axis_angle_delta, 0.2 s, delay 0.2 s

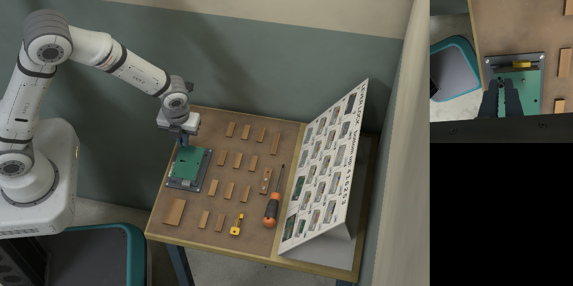R 491 90 69, -1 0 -100, 95 -31 -1, 8. Base. Camera 645 -918 1544, -4 56 -83, 100 -6 -8

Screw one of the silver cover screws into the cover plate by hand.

position: -0.3 0.1 -0.1; rotation: 0.39 0.89 -0.23 0.1; gripper: 0.0
base: 0.0 0.0 0.0
